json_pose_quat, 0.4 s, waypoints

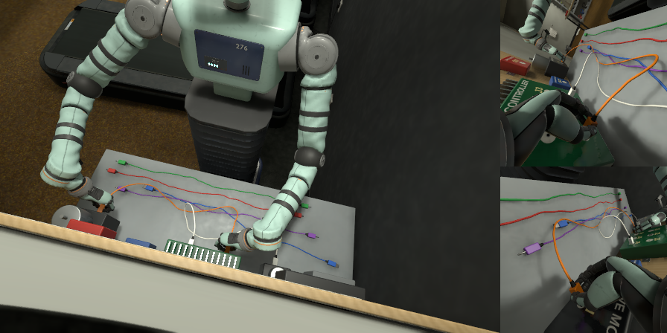R 496 -323 92, 31 -27 -91, -3 96 -29, 11, tips 14 28 104, 20 51 106, 5 51 105. L 530 118 101, 29 0 -96, 0 100 0, 11, tips 14 -28 104, 21 -51 105, 6 -51 105. Base. Camera 625 134 960, -42 -1 -91, -21 97 9
{"right": {"position": [0.496, -0.323, 0.092], "rotation": [0.154, -0.040, 0.977, -0.144], "gripper": 0.011, "thumb": [0.014, 0.028, 0.104], "index": [0.020, 0.051, 0.106], "middle": [0.005, 0.051, 0.105]}, "left": {"position": [0.530, 0.118, 0.101], "rotation": [0.147, 0.001, 0.989, 0.001], "gripper": 0.011, "thumb": [0.014, -0.028, 0.104], "index": [0.021, -0.051, 0.105], "middle": [0.006, -0.051, 0.105]}, "base": [0.000, 0.000, 0.000]}

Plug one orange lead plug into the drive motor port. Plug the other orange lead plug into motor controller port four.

{"right": {"position": [0.503, -0.325, 0.092], "rotation": [0.155, -0.039, 0.977, -0.145], "gripper": 0.000, "thumb": [0.016, 0.058, 0.089], "index": [0.017, 0.034, 0.099], "middle": [0.004, 0.037, 0.098]}, "left": {"position": [0.536, 0.119, 0.100], "rotation": [0.148, 0.000, 0.989, 0.001], "gripper": 0.000, "thumb": [0.017, -0.060, 0.088], "index": [0.017, -0.033, 0.098], "middle": [0.004, -0.037, 0.098]}}
